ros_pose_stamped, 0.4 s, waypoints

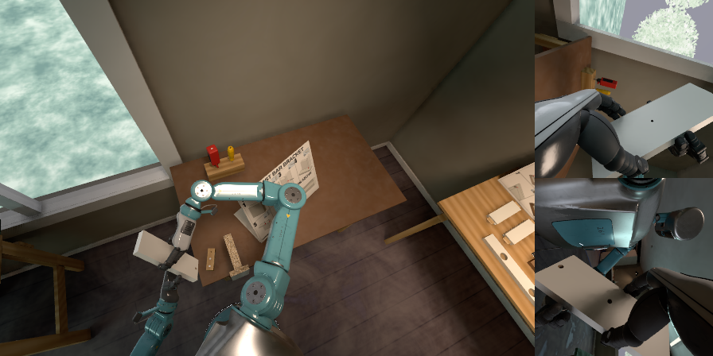R 389 -203 1107, 38 67 -64, -58 71 41, 69, tips 16 7 125, 20 92 128, 4 91 125. L 351 -195 1044, -21 -61 76, -58 71 41, 79, tips 15 -1 124, 21 -94 125, 4 -95 126. Base. Camera 103 -211 1910, 17 -43 -89, -87 -49 7
right_pose: {position: {x: 0.3886, y: -0.2034, z: 1.1067}, orientation: {x: -0.226, y: 0.876, z: 0.308, w: 0.295}}
right_gripper: {position: 0.0694}
right_thumb: {thumb_x: 0.0161, thumb_y: 0.0071, thumb_z: 0.1249}
right_index: {index_x: 0.0203, index_y: 0.0917, index_z: 0.1276}
right_middle: {middle_x: 0.0037, middle_y: 0.0914, middle_z: 0.1253}
left_pose: {position: {x: 0.3515, y: -0.1953, z: 1.0443}, orientation: {x: 0.283, y: -0.196, z: 0.257, w: 0.903}}
left_gripper: {position: 0.0788}
left_thumb: {thumb_x: 0.0148, thumb_y: -0.0007, thumb_z: 0.1238}
left_index: {index_x: 0.0209, index_y: -0.0944, index_z: 0.1253}
left_middle: {middle_x: 0.0040, middle_y: -0.0946, middle_z: 0.1255}
base: {forward: 0.0000, left: 0.0000, turn_left: 0.000}

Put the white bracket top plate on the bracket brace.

right_pose: {position: {x: 0.3884, y: -0.2033, z: 1.1075}, orientation: {x: -0.225, y: 0.876, z: 0.309, w: 0.295}}
right_gripper: {position: 0.0544}
right_thumb: {thumb_x: 0.0178, thumb_y: 0.0533, thumb_z: 0.1129}
right_index: {index_x: 0.0197, index_y: 0.0686, index_z: 0.1277}
right_middle: {middle_x: 0.0041, middle_y: 0.0701, middle_z: 0.1223}
left_pose: {position: {x: 0.3514, y: -0.1953, z: 1.0438}, orientation: {x: 0.283, y: -0.196, z: 0.257, w: 0.903}}
left_gripper: {position: 0.0960}
left_thumb: {thumb_x: 0.0154, thumb_y: 0.0103, thumb_z: 0.1234}
left_index: {index_x: 0.0209, index_y: -0.1054, index_z: 0.1244}
left_middle: {middle_x: 0.0040, middle_y: -0.1066, middle_z: 0.1255}
